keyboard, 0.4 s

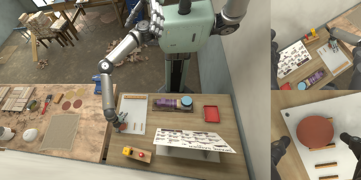R -340 1052 284, 0 100 1, 25 -1 97, 88, tips 0 -55 146, 23 103 129, 0 50 147, -23 102 129. L -45 313 444, -46 61 -64, -73 15 67, 126, tips 0 76 145, 23 -74 147, 0 -74 147, -23 -74 147. Base. Camera 1087, -18 85 49, 98 21 0

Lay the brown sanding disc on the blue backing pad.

R> f10 w1 x1 thumb 0 -2 0 index 0 0 1 middle 0 -1 0 ring 0 1 -1
